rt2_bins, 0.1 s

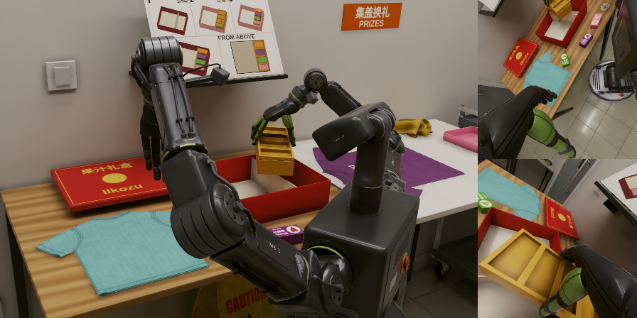R 420 -389 163, 3 1 -100, 86 51 3, 96, tips 15 -11 123, 21 106 124, 4 103 125, -12 103 122, -28 99 105. L 304 290 325, -24 33 -91, -52 75 41, 96, tips 15 12 123, 21 -106 124, 4 -106 125, -13 -107 122, -28 -104 102. Base. Camera -246 1032 731, 45 -81 -37, -87 -50 4

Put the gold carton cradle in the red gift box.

0 123 127 127 128 128 138 26 128 128 128 128 128 128 128 128 128 128 128 128 128 128 128 128 128 128 128 128 128 0 128 128 128 128 128 128 128 128 128 128 128 128 128 128 128 128 128 128
